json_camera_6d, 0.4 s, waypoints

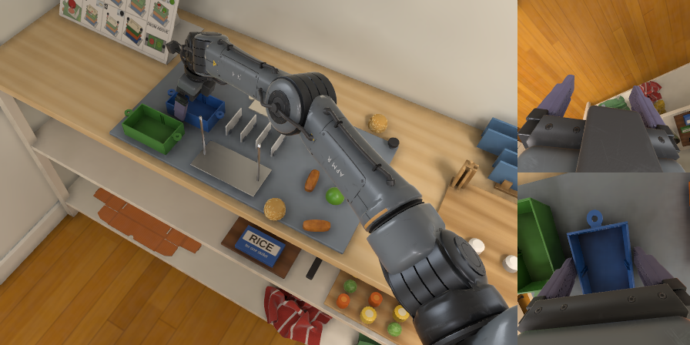R -175 -184 1217, -25 44 86, 50 -70 50, 94. L -42 603 826, -2 57 82, -32 -78 53, 94. Base. Camera 1794, 2 -57 -82
{"right": {"position": [-0.175, -0.184, 1.217], "rotation": [-0.829, -0.557, 0.049, 0.502, -0.703, 0.504], "gripper": 0.094}, "left": {"position": [-0.042, 0.603, 0.826], "rotation": [-0.948, 0.248, -0.200, -0.317, -0.783, 0.535], "gripper": 0.094}, "base": [0.000, 0.000, 0.000]}

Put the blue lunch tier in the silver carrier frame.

{"right": {"position": [-0.175, -0.184, 1.217], "rotation": [-0.827, -0.560, 0.048, 0.506, -0.704, 0.499], "gripper": 0.054}, "left": {"position": [-0.042, 0.603, 0.826], "rotation": [-0.948, 0.248, -0.200, -0.318, -0.783, 0.534], "gripper": 0.094}, "base": [0.000, 0.001, 0.000]}
